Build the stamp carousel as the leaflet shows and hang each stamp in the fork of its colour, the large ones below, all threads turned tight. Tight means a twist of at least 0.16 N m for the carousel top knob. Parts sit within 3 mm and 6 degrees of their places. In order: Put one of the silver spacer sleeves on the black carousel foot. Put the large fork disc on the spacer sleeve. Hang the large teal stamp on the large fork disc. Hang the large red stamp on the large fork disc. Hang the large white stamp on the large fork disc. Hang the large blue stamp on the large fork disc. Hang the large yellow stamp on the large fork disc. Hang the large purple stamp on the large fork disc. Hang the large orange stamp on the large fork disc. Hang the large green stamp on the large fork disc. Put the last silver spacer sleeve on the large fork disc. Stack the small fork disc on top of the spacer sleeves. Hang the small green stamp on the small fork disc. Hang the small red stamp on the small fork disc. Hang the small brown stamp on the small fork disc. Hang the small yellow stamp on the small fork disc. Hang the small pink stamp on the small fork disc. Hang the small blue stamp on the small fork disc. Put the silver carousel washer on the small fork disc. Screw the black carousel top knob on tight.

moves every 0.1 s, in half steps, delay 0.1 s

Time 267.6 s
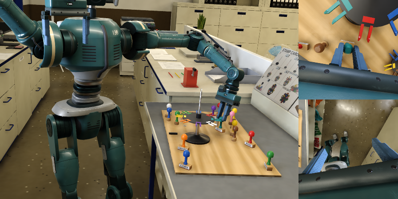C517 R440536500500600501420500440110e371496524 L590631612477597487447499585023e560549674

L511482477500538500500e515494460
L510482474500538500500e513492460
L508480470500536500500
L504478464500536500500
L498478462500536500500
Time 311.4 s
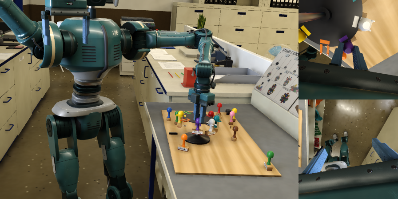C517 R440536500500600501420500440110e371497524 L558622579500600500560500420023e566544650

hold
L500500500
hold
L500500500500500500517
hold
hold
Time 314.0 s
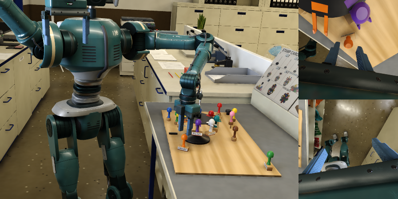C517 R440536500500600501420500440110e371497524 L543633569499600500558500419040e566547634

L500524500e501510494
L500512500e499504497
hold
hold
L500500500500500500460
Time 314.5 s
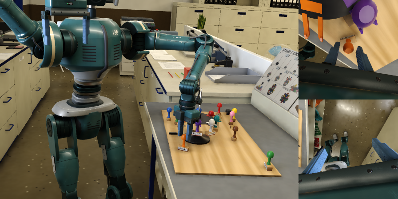C517 R440536500500600501420500440110e371496524 L543637569499600500558500419040e565549632

hold
hold
hold
hold
hold
L500490500500502500500
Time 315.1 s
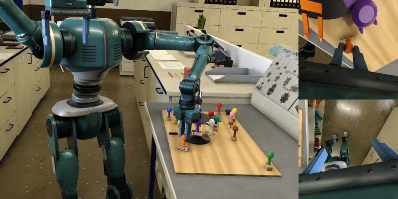C517 R440536500500600501420500440110e371496524 L543637569499600500558500419023e565549632

L500478500500504500500
L497474501500510500500
L496478505500518500500
L489476513500526500500
L482470518500530500500
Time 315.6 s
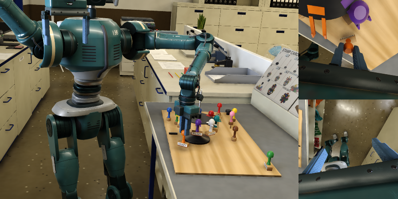C517 R440536500500600501420500440110e371496524 L542633569500600500552500414023e566547634

L480466524500532500500
L481464531502534501500
L485464537502532501500
L488468539500528500500
L493476532500522500500e498486532
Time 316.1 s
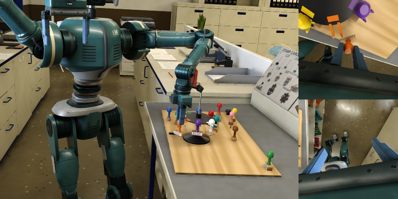C517 R440536500500600501420500440110e371496524 L538623577500600500522500402023e566543641

L497484525500516500500
L498492513502508501500
hold
L501500498500500500500
L500500500
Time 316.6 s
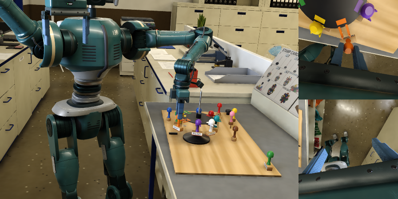C517 R440536500500600501420500440110e371496524 L537620582499600500512500401023e566541647

L501500503
L513504511
L527510517
L532510522
L527508522
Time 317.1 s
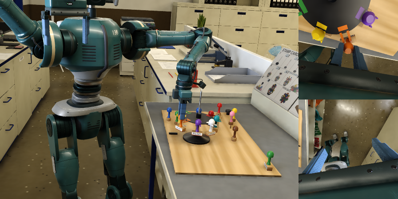C517 R440536500500600501420500440110e371496524 L541621584500600500512500401023e566542650

L521510517
L513512511
L506508505
hold
hold
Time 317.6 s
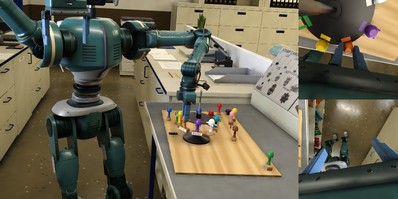C517 R440536500500600501420500440110e371496524 L545623587500600500512500401023e565544655

hold
L500500500500500500517
hold
hold
hold
L500490500
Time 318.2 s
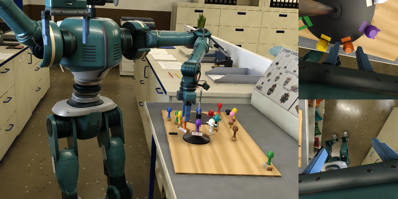C517 R440536500500600501420500440110e371496524 L545623587500600500512500401040e565544655

L500470500
L501462498501502498500
L504472497501506494500
L512482494501514489500
L524482487501522483500
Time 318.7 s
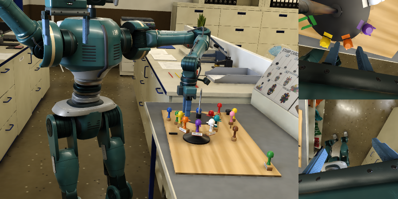C517 R440536500500600501420500440110e371496524 L545617587502600500511500401040e565542656

L539480474501528480500e501480479
L554480466500530478500
L567482457500530478500
L578488453498530477500
L585494448495530478500
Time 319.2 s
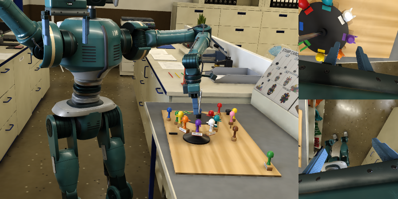C517 R440536500500600501420500440110e371497524 L557612579519598497486500401040e565539651

L588500445493530477500e501498474
L592508442492532479500e501498474
L594514443491532478500
L596522444491530478500
L595528446488530479500
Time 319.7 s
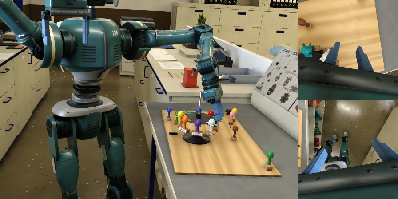C517 R440536500500600501420500440110e371497524 L578613566534593485461500408040e565539644

L596532448487532481500
L595534450485532480500e501522474
L593536454484530481500
L590538456484530483500
L577534464486526487500
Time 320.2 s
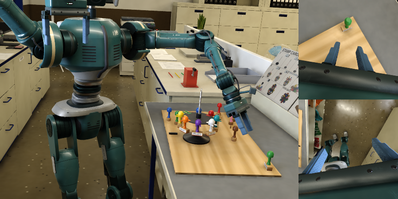C517 R440536500500600501420500440110e371496524 L605622550543582462435499424040e566545637

L559524473489520490500
L536514484492512494500
L516506494495504496500
hold
hold
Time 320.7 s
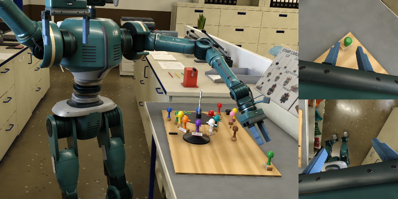C517 R440536500500600501420500440110e371497524 L618628544542575449424499435040e565553631

L509514491
L516528481
L518536476
L520532476
L518526482
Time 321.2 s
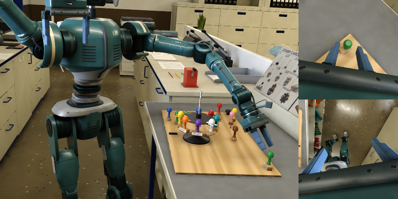C517 R440536500500600501420500440110e371497524 L620633540542575450424499435040e564557626

L512520488
hold
hold
L500500500
L500500500500500500460
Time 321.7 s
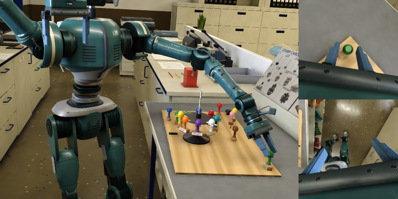C517 R440536500500600501420500440110e371497524 L623638538542575449424499435040e561562620

hold
hold
hold
hold
hold
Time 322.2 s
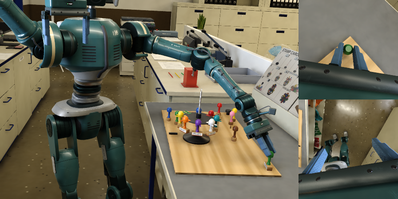C517 R440536500500600501420500440110e371497524 L623638538542575449424499435023e561562620

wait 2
L501484503500502500500
L498466508500504500500e510472520
L492454530500510500500e517460552
L484450552500516500500e520460583
L480450575499522502500e516460605
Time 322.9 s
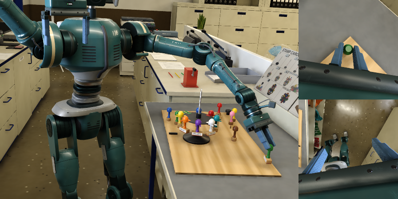C517 R440536500500600501420500440110e371497524 L622630542540575447421499439023e564557626

L475452585499524502500e508470617
L472456595500524500500e497480623
L469462596500522500500e490486619
L469464598500522500500
L466472599499520502500
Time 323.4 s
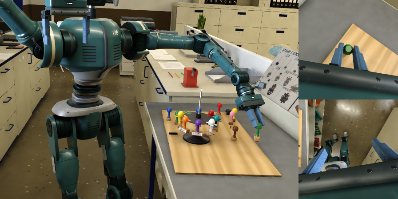C517 R440536500500600501420500440110e371496524 L616618565529575440410499456023e565550656

L466472599499520502500
L463476600500520500500
L461480599500520500500
L458484597500518500500
L455486598500518500500
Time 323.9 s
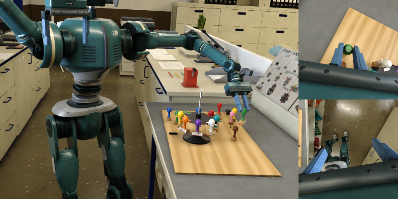C517 R440536500500600501420500440110e371497524 L607611592518574436404500472023e555550683

L453490599500518500500
L449494597502518501500
L444498593501518503500e430510562
L437502590499518502500e426518558
L431506584500516500500
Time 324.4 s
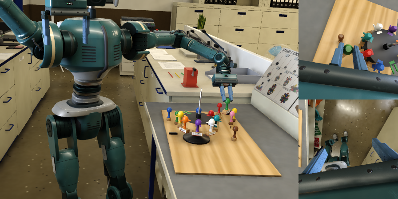C517 R440536500500600501420500440110e371497524 L596609615509575435401500486023e539552703

L420512575500516500500
L411516561500516500500
L403520540500516500500
L400524519502516501500
L400524492501516503500e449500518
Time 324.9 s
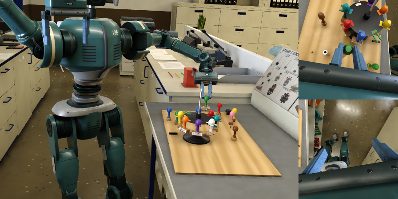C517 R440536500500600501420500440110e371496524 L572612634499575434400501502023e518554715

L400524472499514502500
L408522456500512500500
L420518449500510500500
L438512453500508500500
L457508464499506502500
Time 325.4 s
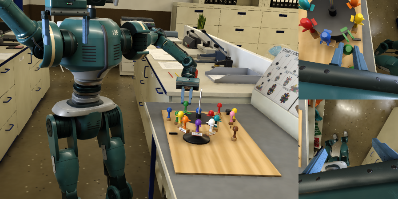C517 R440536500500600501420500440110e371496524 L547618625491575434401500513023e510552718

L478504481
Le503504499
hold
hold
L511504487
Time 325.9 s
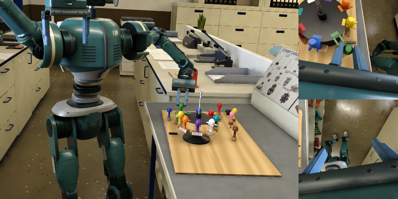C517 R440536500500600501420500440110e371497524 L543619621490575434401500515023e513551717

L521508475
L524508469
L523508471
L517510479
L511512487
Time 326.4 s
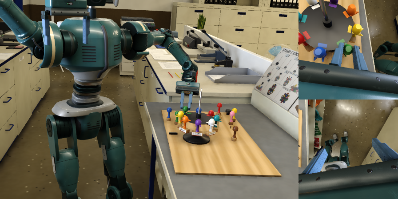C517 R440536500500600501420500440110e371497524 L548621615489575434401499515023e522552714

L505508494
hold
hold
hold
L499500502500500500517
hold
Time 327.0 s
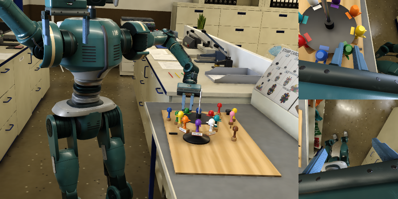C517 R440536500500600501420500440110e371497524 L549622614490575434401499515023e525552712

L500500500
hold
L500488504
L501468512e475504510
L503460517502498501500e469504514
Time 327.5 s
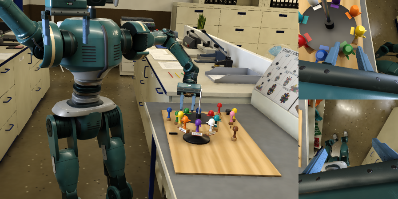C517 R440536500500600501420500440110e371497524 L549621614490575434401499515040e524552712

L504464515
L516476521509494500492
L540486532519490498500
L562500547525486499500
L581510557527482500500
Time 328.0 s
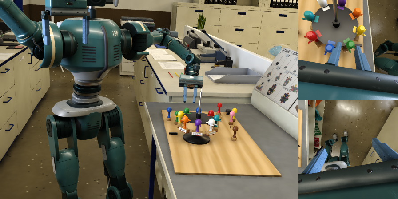C517 R440536500500600501420500440110e371497524 L554613620493579440401499510032e520551715

L594520558528482498500e536494486
L598530554527482500500e543496479
L597538548526484501500e553498472
L591544541524486500500e558502468
L577542534518488500500
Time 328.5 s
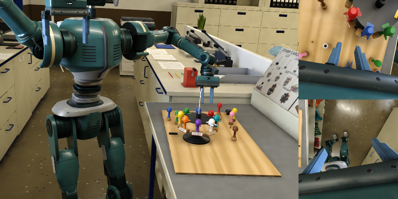C517 R440536500500600501420500440110e371497524 L578619634501592460400499494032e529549710

L559532526513492500500
L536518517509494500500
L516506508
hold
hold
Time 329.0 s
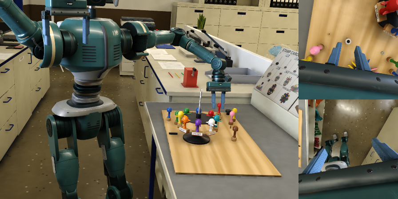C517 R440536500500600501420500440110e371497524 L591626639504595470401500487032e538549704

hold
L501520494
L501538489
L502546486
L502544486
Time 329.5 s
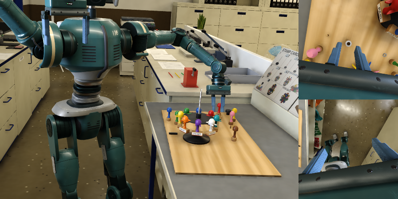C517 R440536500500600501420500440110e371497524 L591631638504595470401500487032e539549702

L502538487
L500528491
L500514496
hold
hold
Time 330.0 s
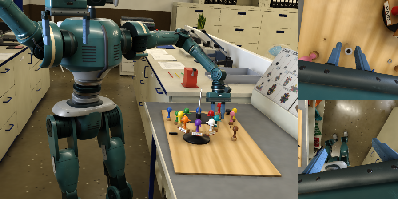C517 R440536500500600501420500440110e371497524 L591639635504595470401500487032e544550698

L500500500500502500468
hold
L500500500500500500500
hold
hold
hold
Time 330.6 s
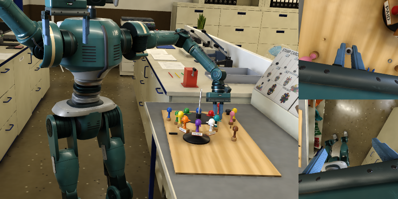C517 R440536500500600501420500440110e371497524 L592639635503595470401500488014e544550698

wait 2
L500480500
L499458497
L495438493
L488426488
L481416475e483500516
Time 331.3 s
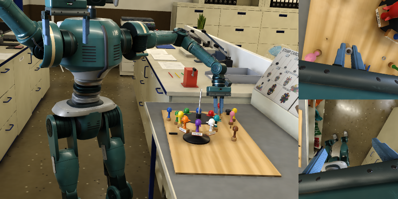C517 R440536500500600501420500440110e371497524 L591631635504595470401500488014e541549701

L474410466e486506511
L472408460
L470410457
L467412453
L468414451
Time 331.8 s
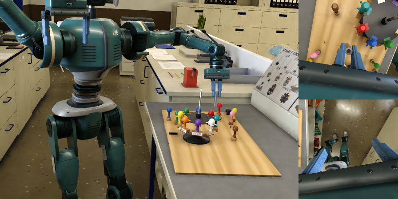C517 R440536500500600501420500440110e371496524 L584605625504595470401501487014e538549703

L466416450
L463418447
L459422443
L456430439
L451446436
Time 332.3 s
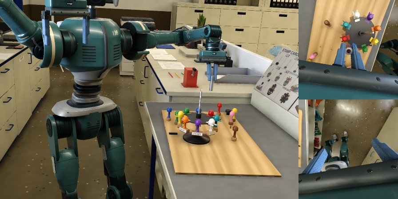C517 R440536500500600501420500440110e371496524 L574583612505595470401501487014e545549697

L448462437
L453480449
L464492463
L481498480
hold
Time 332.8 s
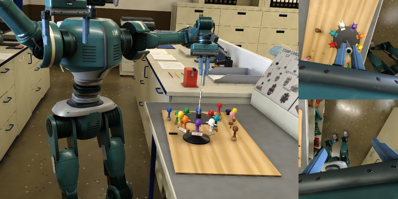C517 R440536500500600501420500440110e371496524 L562576599505595470401501487014e553547686

L500500500
hold
L500502500
L500510500
L500520500
L500522500
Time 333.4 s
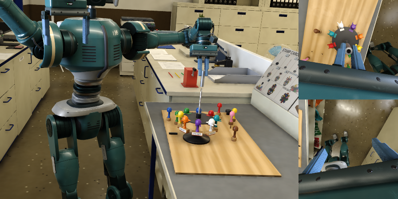C517 R440536500500600501420500440110e371496524 L562577598504595470401501487014e554547686

L500520500
L500522500
L500530500
L500542500
L500556500
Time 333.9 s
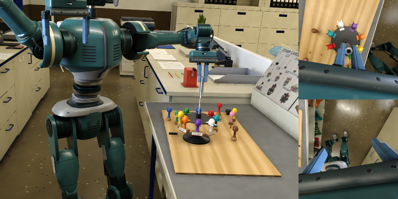C517 R440536500500600501420500440110e371496524 L562585598504595470401501487014e553548687

L500568500
L500576500
L500572500
L500564500
L499546502
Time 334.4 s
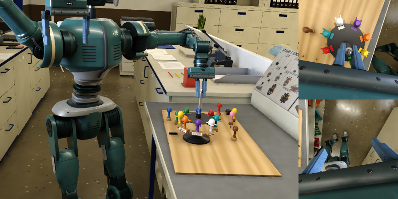C517 R440536500500600501420500440110e371496524 L561603598504595470401500488014e551549689

L499528502
L500512500
hold
hold
L500500500500500500517
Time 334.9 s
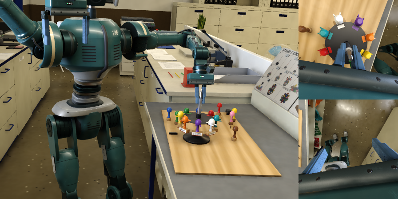C517 R440536500500600501420500440110e371496524 L561608598504595470401500488014e551549689

hold
hold
hold
hold
L499492506502500501500
L499484517506502501506
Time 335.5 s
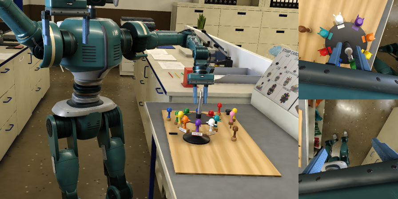C517 R440536500500600501420500440110e371496524 L561608598504595470401500488031e551549689

L498492541513504502500
L497506567519504502500e480500528
L497520590522504504500e468500540
L499528604523504502500e458496546
L502534607521506501500e452494550
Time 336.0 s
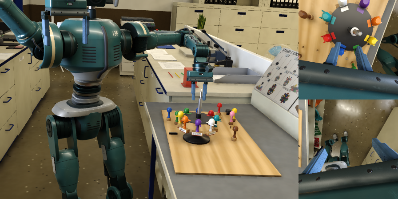C517 R440536500500600501420500440110e371497524 L561608612502598482400500490037e547549695

L503538606517504501500
L508542604514502502500
L509544602513502502500
L511546598509502500500
L509548597506502501500
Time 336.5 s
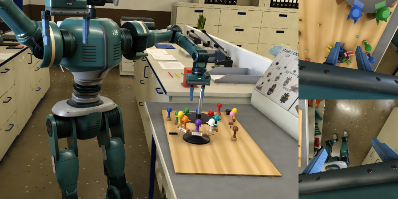C517 R440536500500600501420500440110e371496524 L563618640500600497400500494037e533546707

L509548593504502500500e456492523
L506548585
L503540568
L501526549
L500512524
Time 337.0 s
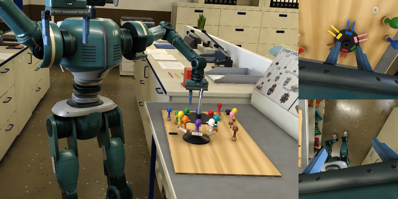C517 R440536500500600501420500440110e371497524 L565630661500600500400500495037e522543713

hold
L500500500
hold
L500504500
L500522500
L500542500
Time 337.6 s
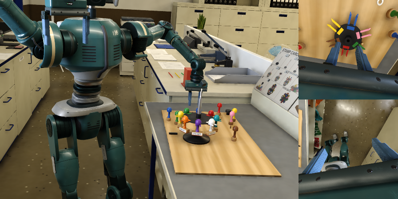C517 R440536500500600501420500440110e371496524 L565632666500600501400500495037e521542714

L500552500
L500552500e526516488
L500542500
L500530500
L500516500
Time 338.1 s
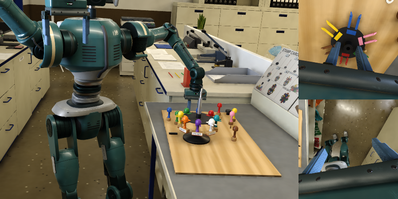C517 R440536500500600501420500440110e371496524 L565644666500600500400500495037e527545711

hold
hold
L500500500500500500462
hold
hold
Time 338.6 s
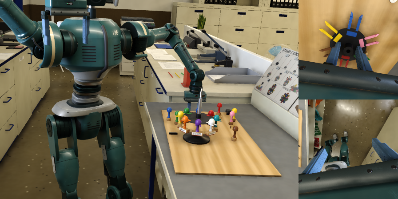C517 R440536500500600501420500440110e371496524 L565647666500600500400500495032e528545710

hold
hold
hold
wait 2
L499476497
L500452496500504500500
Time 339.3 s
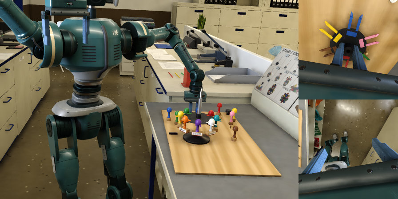C517 R440536500500600501420500440110e371496524 L565646666500600500400500495021e528545710

L499428484502512501500
L499414471502522501500e477494511
L498406457500528500500
L498404448500532500500
L498406444500534500500
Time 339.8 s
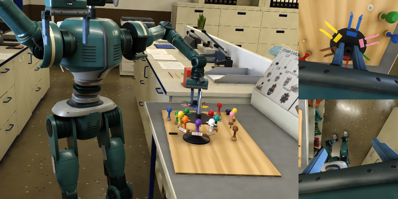C517 R440536500500600501420500440110e371497524 L565625659501600501401501512021e522543713

L498410439499534502500
L500410436499534502500e535514483
L501412434500536500500e543518479
L501414429500536500500e555514469
L498418426499534502500e565510456
